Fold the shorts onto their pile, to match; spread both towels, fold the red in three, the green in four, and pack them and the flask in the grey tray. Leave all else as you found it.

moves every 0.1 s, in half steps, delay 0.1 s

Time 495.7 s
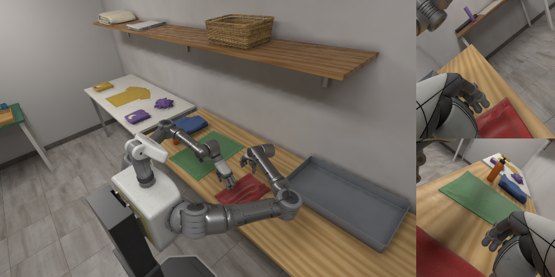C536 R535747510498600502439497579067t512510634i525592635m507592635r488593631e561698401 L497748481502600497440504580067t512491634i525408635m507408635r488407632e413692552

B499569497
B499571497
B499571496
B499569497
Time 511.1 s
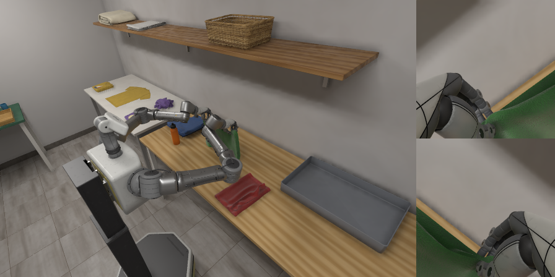C536 R517719568519597517570474567005t518545632i525567635m507567636r489562631e508699456 L480719611520597516424526441006t518456632i525434636m507433636r489440632e362692603

Rt502523489 Lt503474488r500501499
Rt502523489r500499500 L498498498t503474488
Rt502524489m499488495 Lt503474488
Rt502524489 Lt503474488
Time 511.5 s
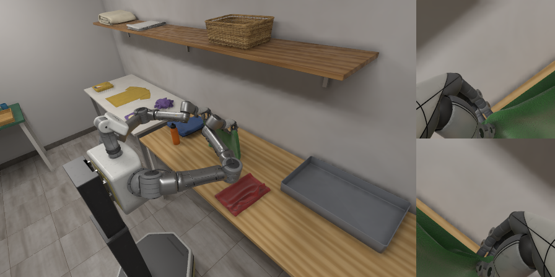C536 R517719568519597517570474567005t518545632i525566635m507567636r489561632e508699456 L480719611520597516424526441006t518456633i525434636m507433636r489441631e362692603

Rt502524489 Lt503474488
Rt502524489r500499500 Lt503474488
Rt502524489 Lt503474488
Rt502524489 Lt503474488
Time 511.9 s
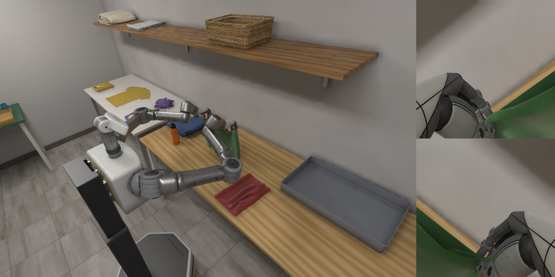C536 R517719568519597517570474567005t518546632i525566635m506567636r489561632e508699456 L480719611520597516424526441006t518456633i525434636m507433636r489441631e362692603

Rt502524489 Lt503474488
Rt502524488 Lt503474488
Rt502524488 Lt503474488
Rt502524488r500499499 Lt503474488
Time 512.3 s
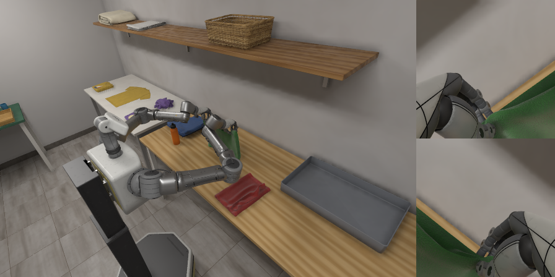C536 R517719568519597517570474567005t518546632i525566636m506567636r489561632e508699456 L480719611520597516424526441006t518456633i525434636m507433636r489441631e362692603

Rt502524488 Lt503474488
Rt502524488 Lt503474488
Rt502524488 Lt503474487
Rt502524488 Lt503474487
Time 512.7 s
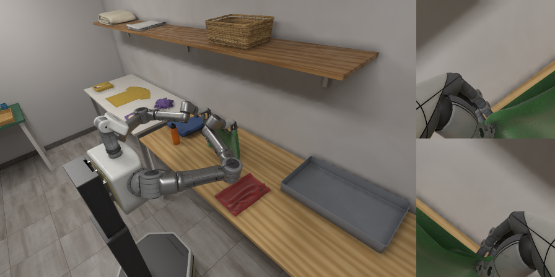C536 R517719568519597517570474567005t518546632i525566636m506567636r489560631e508699456 L480719611520597516424526441006t518456633i525434636m507433636r489441631e362692603

Rt502524488 Lt503474488
Rt502524488 Lt503474488
Rt502524488 Lt503474488
Rt502524488 Lt503474487
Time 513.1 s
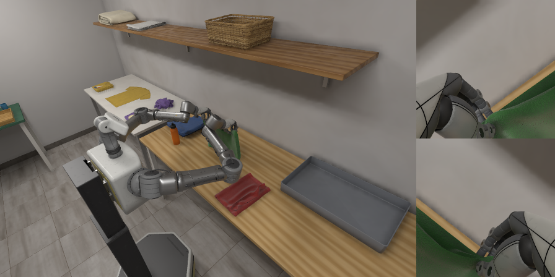C536 R517719568519597517570474567005t518546632i525566636m506567636r489560631e508699456 L480719611520597516424526441006t518456633i525434636m507433636r489441631e362692603

Rt502524488 Lt503474487
Rt502524488 Lt503474488m499513495
Rt502524488 Lt503474488
Rt502524488 Lt503474487
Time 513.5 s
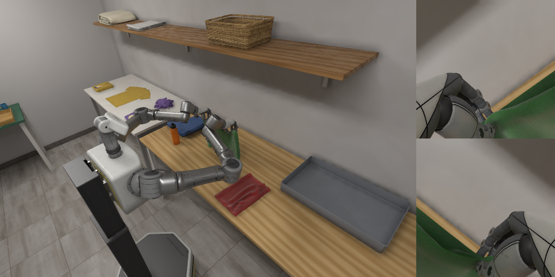C536 R517719568519597517570474567005t518546632i525566636m506567636r489560631e508699456 L480719611520597516424526441006t518456633i525434636m506433636r489441631e362692603

Rt502524488 Lt503474487r500501500
Rt502524488 Lt503474487
Rt502524488 Lt503474487
Rt502524488 Lt503474487
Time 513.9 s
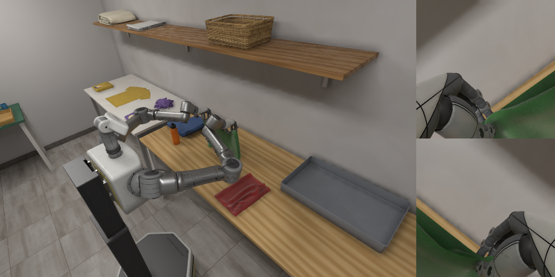C536 R517719568519597517570474567005t518546632i525566636m506567636r489560631e508699456 L480719611520597516424526441006t518456633i525434636m506434636r489441631e362692603

Rt502524488 Lt503474487
Rt502524488 Lt503474487
Rt502524488 Lt503474487
R498498498t502524488 L498498500t503474487
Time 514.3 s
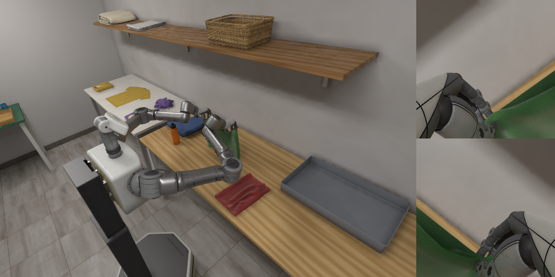C536 R517719568519597517570474567005t518546632i525566636m506567636r489560631e508699456 L480719611520597516424526441006t518456633i525434636m506434636r489441631e362692603

R498508498t502524488 L498508500t503474487
R498520498t502524488e498510500 L496518497t503474487
R497532493t502524488e499514496 L495532495t503474487
R493536491t502524488 L491538492t503474487
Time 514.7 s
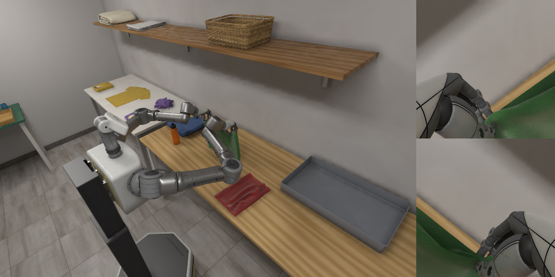C536 R517722568519597517570474567005t518546632i525566636m506567636r489560631e508700456 L479722611520597516424526441006t518456633i525434636m506434636r489441631e362693603

R486536486t502524488 L485538490500500498500t503474487
R481534483t502524488 L480532485502500498500t503474487
R474528475502500498500t502524488 L473528477502500498500t503474487
R468526471t502524489 L468524473502500498500t503474487
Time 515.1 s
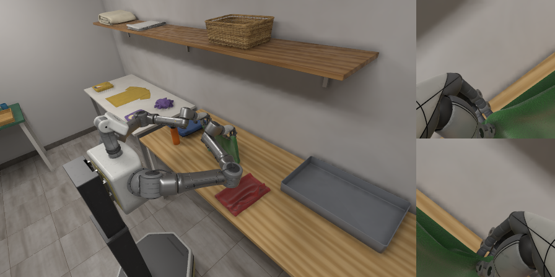C536 R514729565519597518570474567005t518546632i525566636m506567636r489560631e508704454 L477729609521596516424527441006t518456633i525434636m506434637r489441631e359698602

R468524471503500496500t502524489 L466524470503500496500t503474487
R470526473503500496500t502524488 L468526473503500496500t503474487
R470528473505500497500t502524488r500499500e499522482 L470530475503500496500t503474487
R470530473505500497500t502524488 L470530475503500496500t503474487
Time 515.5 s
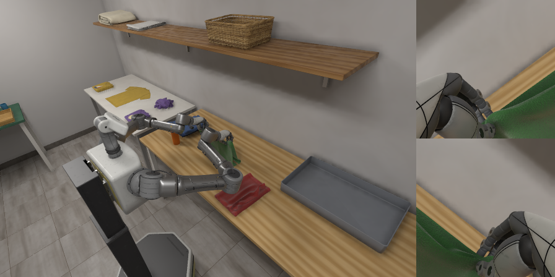C536 R508735560521596520569471566005t518546632i525567636m506567636r489560631e507710449 L470735604524595518424530442006t518456632i525434636m506434637r489441631e354704603

R472530473503500496500t502524489 L470530475503500494500t503474488m500513494e476522498
R472530475503500496500t502524489 L472528475505500495500t503474488e476526496
R472530475503500494500t502524489 L472530475t503474488e479528495
R472530473503500494500t502524489 L472532475503500496500t503474488i497521492e481530493
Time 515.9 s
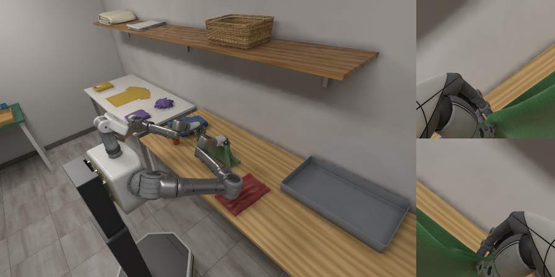C536 R502742555524594523568467565004t518546632i526567636m506567636r489560632e507715445 L465741599527594521425534443006t518456632i525433636m506433637r489441631e348709602

R472530473503500496500t502524488i497480492m500487495 L472530475503500496500t503474488
R472530475505500497500t502523488 L470530475503500496500t503474488
R472530475505500497500t502523488 L470530475505500495500t503474488
R470530473505500495500t502524488r500498500 L470530475505500495500t503474487r500501500
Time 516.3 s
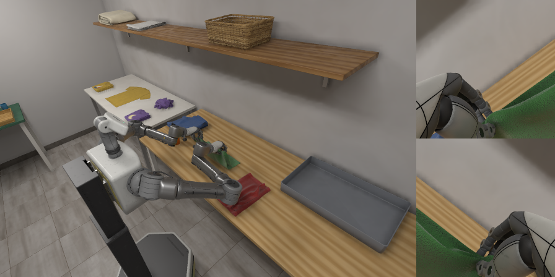C536 R497748550527593525567463564004t518546632i526567636m506567636r489560632e505721442 L459748594529593522426537443006t518455633i524433636m506433637r489441631e343715601

R472530473505500495500t502524488 L472530475505500495500t503474487
R472530475505500495500t502524488 L472530475505500495500t503474487
R472532475505500495500t502524488 L472532475505500495500t503474488e478530488
R472532473505500495500t502524488e490524484 L470532475503500494500t503474488m500514494e476528486
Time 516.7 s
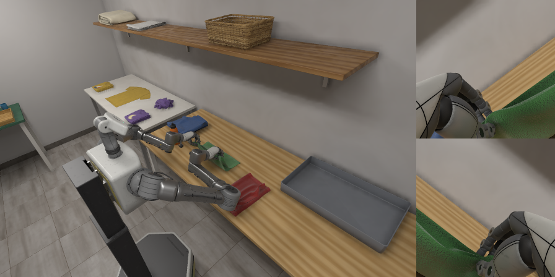C536 R491754545530591529566459563004t518546632i526567636m506567637r489560632e503728438 L453754589533591526428542445005t518455632i524433636m506433637r489442632e338722598

R472530473505500495500t502523488 L472530475503500494500t503474488e476530486
R472528475505500495500t502523488 L472530475505498495500t503475488e476530486
R470530475505498495500t502523488 L470532475505498495500t503475488
R470530473503498494500t502523489 L470530475505500493500t503475487
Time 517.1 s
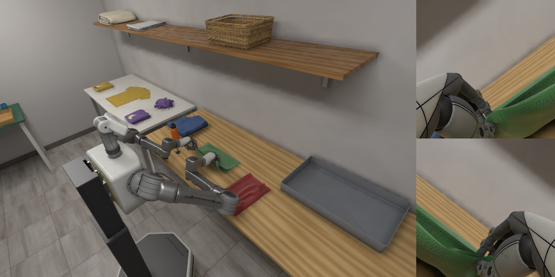C536 R485761540534589532564454561004t518547631i526567636m506567637r489560632e500734435 L448761584536589528430546446005t518455632i524433636m507433637r489441632e332728596

R470530473505500495500t502523489 L470528473505500493500t503475487
R470528473507500495500t502523489 L470528473505500493500t503475488
R470528473507500493500t502523489 L470528473508500491500t503475488
R470528471508500491500t502523489e482524483 L468528473508500491500t503475488e471526479
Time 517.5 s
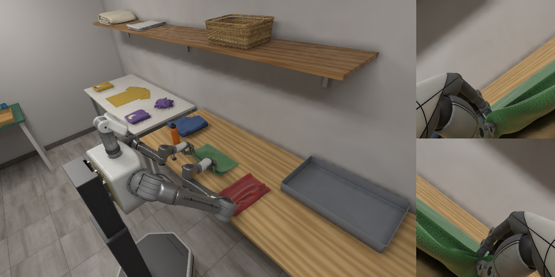C536 R479767535537586536562449559004t518547631i526567636m506567637r489560632e497740431 L442767579541586531432552448005t518454632i524433636m507433637r489441632e326735591

R468526471508500489500t502523489e482524485 L466526472508500489500t503475488e471524479
R468524473510500489500t502523489e482524485 L468524473508500489500t502475488
R472520475508500491500t502523489 L471520477508500491500t502475488
R479512480507500495500t502523489 L479512482505500493500t502475488
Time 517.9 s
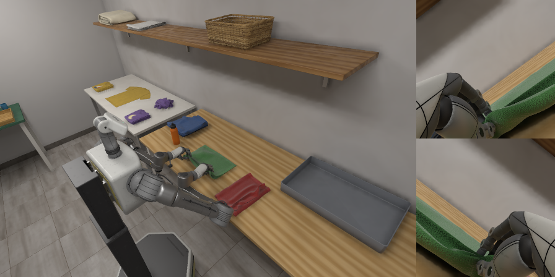C536 R473772530543581541558441556004t518547631i526567636m506567637r489560632e493746427 L436772574547580536436559451005t518454632i524432637m507433637r489441632e320740587

R490504488t502523489 L487506490t502475488
R497502495t502523489 L495502495t502475488
Rt502523489 Lt502476488
Rt502523489 Lt502476488
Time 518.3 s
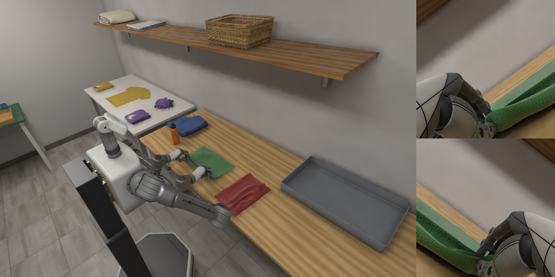C536 R471773528544579542557439555004t518547631i526567636m506567637r489560632e491748425 L434773572549579537438562452005t518454632i524432637m507433637r489441632e317743584

R498498498t502523489 Lt502476488
Rt502523489 Lt502476488
Rt502523489 Lt502476488
Rt502523489 L498498502t502476488
Rt502523489 Lt502476488
Rt502523489 L498498500t502476488
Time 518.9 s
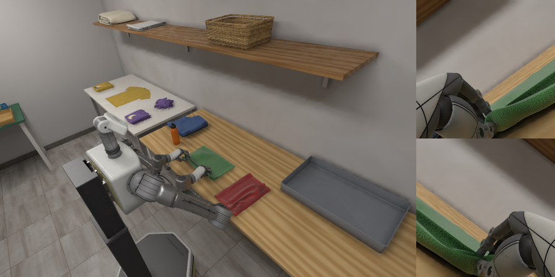C536 R471773528544579542557439555004t518547631i526567636m506567637r489560632e491748426 L434773573549579537438561452005t518454632i524432637m507433637r489441632e317742585

Rt502523489 Lt502476488
Rt502523489 Lt502476488
Rt502520491i496481493m500488495r500500499 Lt502478490i498521492m499514494
Rt500509497i497487496m501492496r500502499 Lt500489496i499515495m499509496r500498500
Rt498495502i499495499m501496498r500505499 Lt499504501i500506498m500504497r500494500
Rt498489503i500498499m501499498r500505500 Lt498510502i499502499m500502498r500493500
Rt498488503r500505500 Lt498510502m500502498
Rt498491501i500499499m500499499r500502500 Lt499507501i499501499m500501499
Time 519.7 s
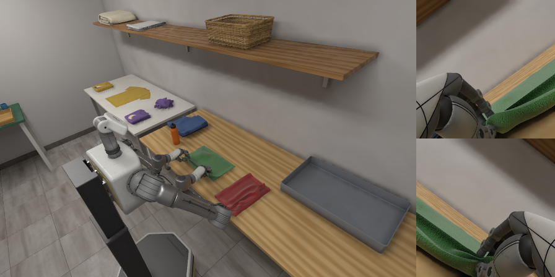C536 R471773528544579542557439555009t517541633i525566636m507566636r489564631e491748426 L434773572549579537438561452010t517460633i525434636m506434636r489436632e317742585

Rt499493501i500501500m500501500r500502500 Lt499506501i500498500m500499499r500497500
Rt499496500i500503500m500503500r500503500 Lt499505500i500496500m500496500r500496500
Rt500499499 Lt500502500
Rt500501499 Lt500499499
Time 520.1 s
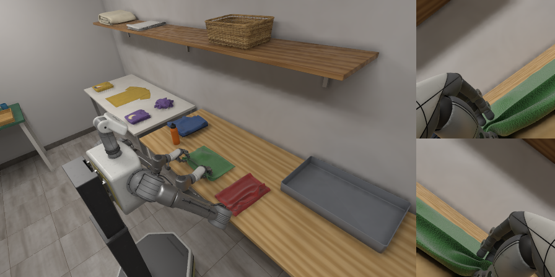C536 R471773528544579542557439555019t515531635i525567635m507567635r489568631e491748425 L434773573549579537438561452019t515469635i525433635m506433635r489432632e317742585

Rt500500499i500502500m500502500r500502500 Lt500500499i500498500m500498500r500498500
Rt500498500i500504500m500503500r500503500 Lt500502500i500497500m500497500r500497500
Ri500503500r500503500
hold
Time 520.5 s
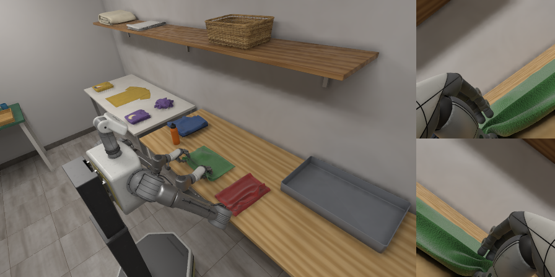C536 R471773528544579542557439555024t515531634i525571635m507571635r489571631e491748425 L434773573549579537438561452025t515470634i525429635m506429635r489428632e317742585

R499498496t499497500i500503500m500503500r500503500 L498498498t500502500i500497500m500497500r500497500
R495496493498500502500t499496500i500503500m500504500r500503500 L495496495500500502500t500503500i500497500m500497500r500497500
R491496491495500503500m500503500 L489494490497500504500
R485494490495500505500t499495500i500504500m500504500r500504500 L486494486495500505500t499505500i500496500m500496500r500496500
R482492485495500507500t500497500i500503500r500503500 L484492483494500509500t500502500i500498500m500498500r500498499
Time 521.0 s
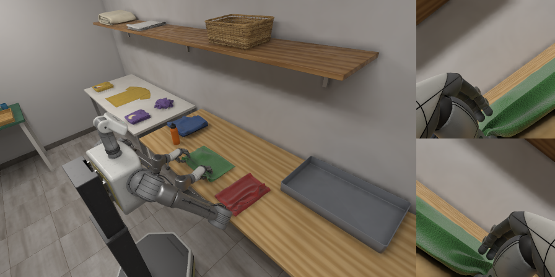C536 R471773527543580541558441556032t515527634i525575635m507575635r489575631e491748425 L433773572548580537437560451031t515473634i525425635m506425635r488425632e316742585

R481490483492500509500t499495500i500505500m500505500r500505500 L482490483494500511500t499505500i500495500m500495500r500495499
R481484483488500510500t500498500i500502500m500502500r500502500e503496507 L481484483490500513500t500501500i500499500m500499500r500498500
R481478483486500514500t499496500i500505500m500505500r500505500e506492513 L482478483487500516500t499504500i500496500m500496500r500496500
R486468488483500518500t500498500i500502500m500502500r500502500 L486468488485500518500t500501500i500499500m500499500r500499500e521472524
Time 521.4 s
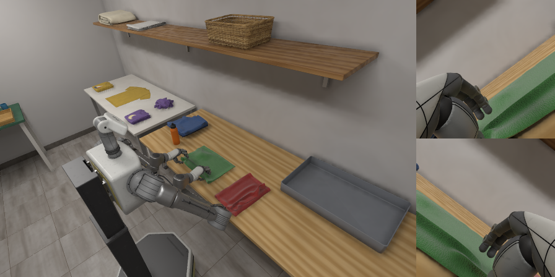C536 R467772524538585536562448559041t514522634i525579635m507579635r489580631e490749425 L429771568542585532433553448040t514477634i525421635m506421635r488420631e316741585

R493458493483502519500t499495500i500505500m500505500r500505500 L493458493484500522500t499505500i500495500m500495500r500496500e529464531
R504448503480500521500t500498500i500502500m500502500r500502500 L502448500482500523500t500502500i500499500m500499500r500499500e541454535
R514438512478500523500t499495500i500505500m500504500r500505500 L515438510482500525500t499505500i500496500m500496500r500496500e554442541
R527434523476500522500t500498500i500502500m500501500r500502500 L529434521481500527500t500501500i500499500m500499500r500499500e563428547
